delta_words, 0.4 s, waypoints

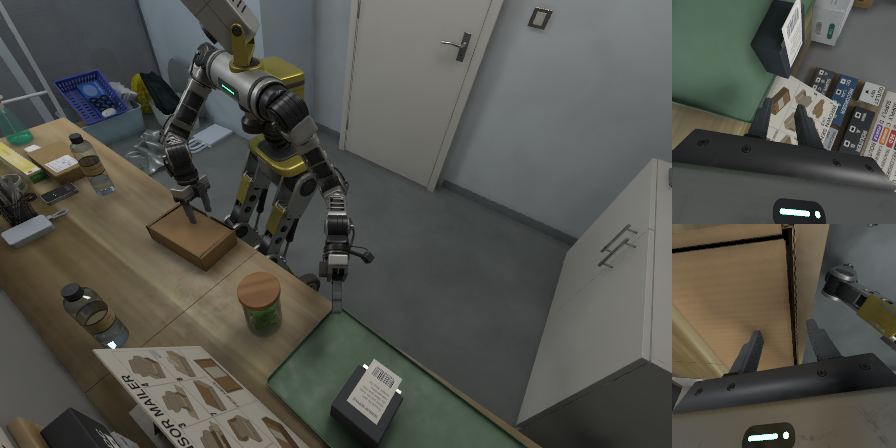R -394 780 768, 13 97 -19, 40 12 91, 61. L 48 706 398, 2 41 -91, 0 -91 -41, 32. Base. Camera 1602, 5 72 69, 100 -7 0

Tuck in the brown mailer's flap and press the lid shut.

R down 3 tipaway 0 L right 71 down 25 near 51 tipnear 10 ccw 26 tipright 2
